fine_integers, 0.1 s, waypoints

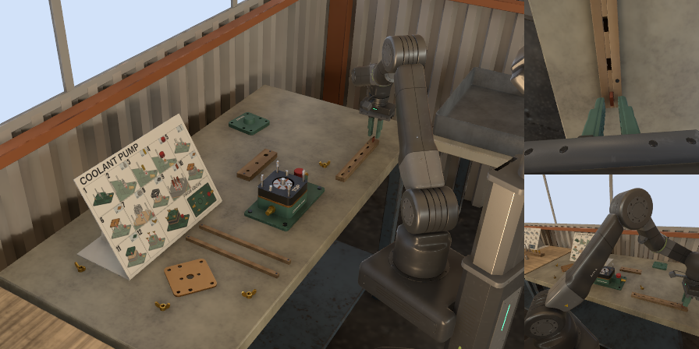R 548 -360 48, 0 0 -100, 95 32 0, 18. Base. Camera -678 1226 1169, 63 -55 -55, -65 -76 1
54833,-36025,4815,-18274,-25532,19,1754,0,0,0

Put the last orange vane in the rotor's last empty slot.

54833,-36025,4015,-18471,-25433,-42,0,7,-12,-1
